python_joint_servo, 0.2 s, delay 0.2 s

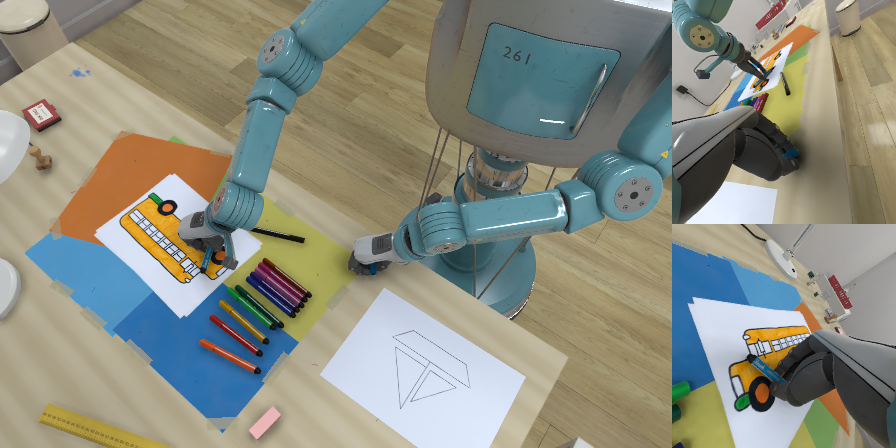R joints 44 39 -46 60 17 -86 94, 498 -496 16, -14 -3 -99, 17 -99 1, 7, tips 15 34 124, 22 55 125, 4 56 125. L joints 45 -9 -68 59 44 -49 -12, 411 -173 14, -7 -3 -100, -36 93 0, 7, tips 16 -34 124, 21 -55 125, 4 -57 124. Torso joints 321. Camera 850 -40 875, -49 -23 -84, -40 92 -2
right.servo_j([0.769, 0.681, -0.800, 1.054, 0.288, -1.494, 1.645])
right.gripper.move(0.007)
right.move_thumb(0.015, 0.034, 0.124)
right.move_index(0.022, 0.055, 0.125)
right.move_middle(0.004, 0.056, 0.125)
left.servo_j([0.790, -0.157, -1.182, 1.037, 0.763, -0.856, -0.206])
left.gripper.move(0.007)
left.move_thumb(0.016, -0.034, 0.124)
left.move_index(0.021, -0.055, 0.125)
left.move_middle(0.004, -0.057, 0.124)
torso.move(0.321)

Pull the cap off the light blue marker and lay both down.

right.servo_j([0.770, 0.680, -0.801, 1.051, 0.289, -1.492, 1.644])
right.gripper.move(0.029)
right.move_thumb(0.015, 0.025, 0.124)
right.move_index(0.021, 0.070, 0.126)
right.move_middle(0.004, 0.068, 0.125)
left.servo_j([0.790, -0.158, -1.184, 1.034, 0.765, -0.854, -0.207])
left.gripper.move(0.013)
left.move_thumb(0.016, -0.031, 0.124)
left.move_index(0.022, -0.059, 0.124)
left.move_middle(0.004, -0.061, 0.124)
